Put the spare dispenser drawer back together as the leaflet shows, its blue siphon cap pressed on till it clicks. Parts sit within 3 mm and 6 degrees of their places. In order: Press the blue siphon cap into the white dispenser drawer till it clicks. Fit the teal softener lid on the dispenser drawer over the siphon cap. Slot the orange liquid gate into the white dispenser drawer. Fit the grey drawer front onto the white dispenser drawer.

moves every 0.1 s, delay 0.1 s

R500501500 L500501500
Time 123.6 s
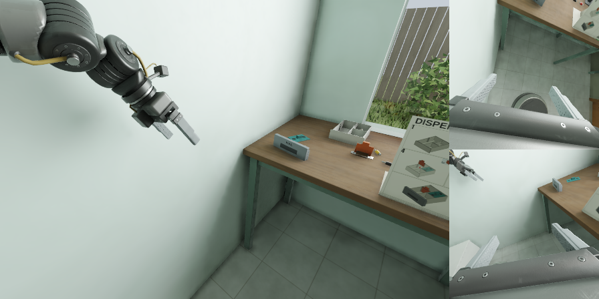C529 R626575302436535568575510566110e655545189 L474556365548585523570479432110e397496300 E509529

R500499500 L500499500
R500495500e500494500 L500495500e500493499
R500489500e500487500 L500488500e500486499
R500482500e500480500 L500482499e500480500
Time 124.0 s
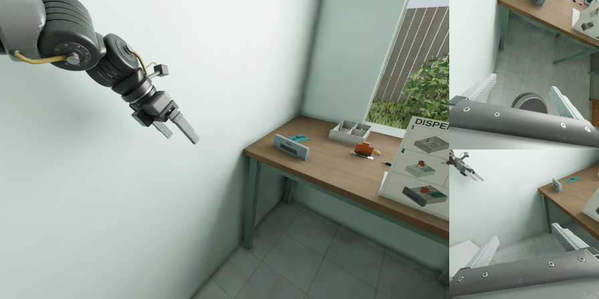C529 R626574302435535568575510566110e655545188 L474556365548585523570479432110e397496300 E509529

R499477499e500477500 L500477499e500477499
R499471499e499476499 L500472500e501474498
R500474500e500477499 L499474500e501475498
R500477500e500477500 L500477500e501476499
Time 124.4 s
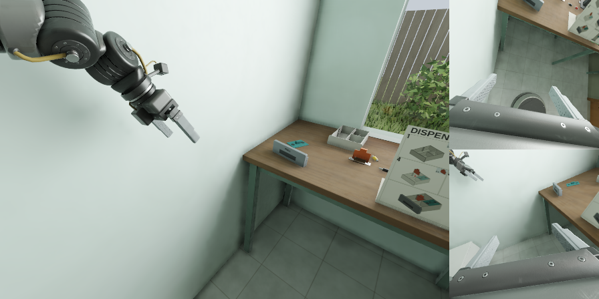C529 R626573302436535568575510566110e655546188 L474555365548585523570479432110e398497300 E509529

R500480500e500477500 L500480500e500477499
R500479500e500477500 L500479500e501477499
R500479500e500478500 L500479500e500477499
R500479500e500478500 L500479500e500477500
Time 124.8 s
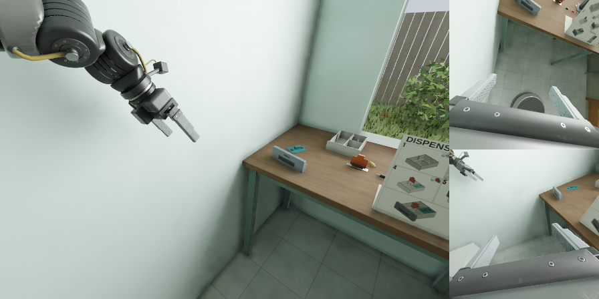C529 R626573302435535568575510566110e655546188 L474554365548585523570479432110e398496299 E509529

R500479500e500477500 L500479500e500477500
R500479500e500478500 L500480500e500477500
R500479500e500478500 L499479500e500477499
R499478500e500477500 L499478500e500477499
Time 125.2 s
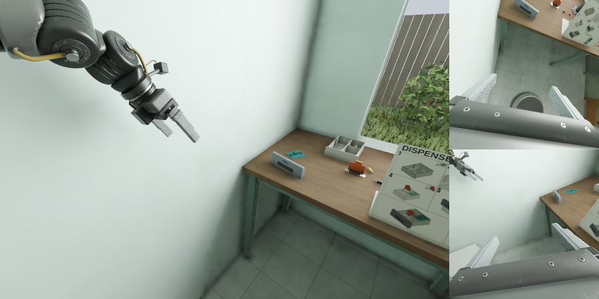C529 R626573302436535568575510566110e655546188 L474555365548585523570479432110e398497300 E509529

R499479500e500477500 L500478500e500477499
R500479500e500478500 L500480500e500477500
R500480500e500477500 L500481500e500477500
R500484500e500478500 L500484500e499479501
